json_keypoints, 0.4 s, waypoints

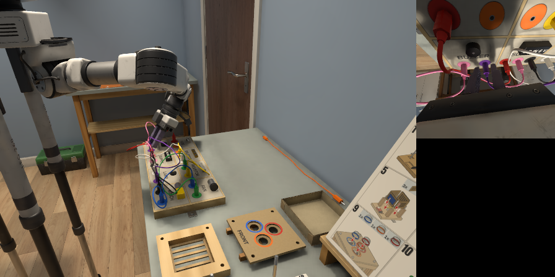R 495 47 854, -57 -16 -80, 27 -96 0, 24. Base. Camera 455 -869 1285, 25 87 -43, 96 -28 -3
{"arm": {"points": [564.1, 65.9, 950.1, 489.5, 67.7, 853.6, 501.4, 25.3, 853.7]}, "base": [0.0, 0.0, 0.000]}

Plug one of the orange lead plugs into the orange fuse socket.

{"arm": {"points": [596.3, 65.0, 1071.7, 542.7, 67.2, 962.1, 558.9, 26.2, 962.2]}}
